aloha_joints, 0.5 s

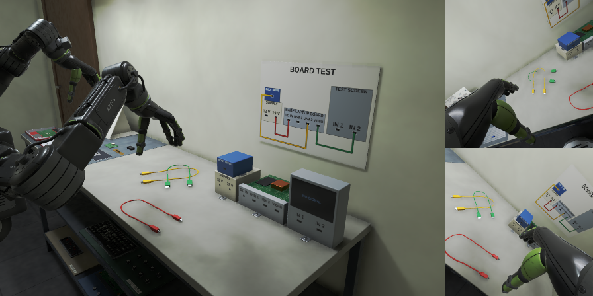R joints 26 102 10 115 101 -85 26, 361 -404 254, 0 0 -100, 100 0 0, 96, tips 15 -12 123, 21 106 124, 4 106 125, -13 107 122, -28 104 102. L joints 137 6 -78 88 100 -103 84, 354 -68 358, 0 0 -100, -100 0 0, 96, tips 15 12 123, 21 -106 124, 4 -106 125, -13 -107 122, -28 -104 102. Torso joints 326. Base. Camera -170 -1075 521, 73 60 -31, 63 -77 0
[2.388, 0.098, -1.357, 1.534, 1.737, -1.803, 1.474, 1.00, 0.015, 0.012, 0.123, 0.021, -0.106, 0.124, 0.004, -0.106, 0.125, -0.013, -0.107, 0.122, -0.028, -0.104, 0.102, 0.458, 1.787, 0.183, 2.001, 1.759, -1.475, 0.460, 1.00, 0.015, -0.012, 0.123, 0.021, 0.106, 0.124, 0.004, 0.106, 0.125, -0.013, 0.107, 0.122, -0.028, 0.104, 0.102, 0.326, 0.000, 0.000, 0.000]

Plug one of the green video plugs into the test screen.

[2.390, 0.088, -1.358, 1.523, 1.737, -1.805, 1.472, 1.00, 0.015, 0.012, 0.123, 0.021, -0.106, 0.124, 0.004, -0.106, 0.125, -0.013, -0.107, 0.122, -0.028, -0.104, 0.102, 0.464, 1.778, 0.177, 1.996, 1.755, -1.480, 0.455, 1.00, 0.015, -0.012, 0.123, 0.021, 0.106, 0.124, 0.004, 0.106, 0.125, -0.013, 0.107, 0.122, -0.028, 0.104, 0.102, 0.326, -0.001, -0.011, 0.044]
